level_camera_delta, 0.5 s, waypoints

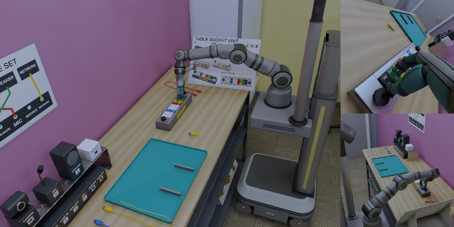R -14 831 1418, 1 100 0, -25 0 -97, 27, tips 14 22 104, 20 62 105, 5 62 105. Base. Camera 900, -5 56 83, 100 10 0

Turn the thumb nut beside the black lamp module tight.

R502502527500500500505t496494501i500500500m500499500 B500500500
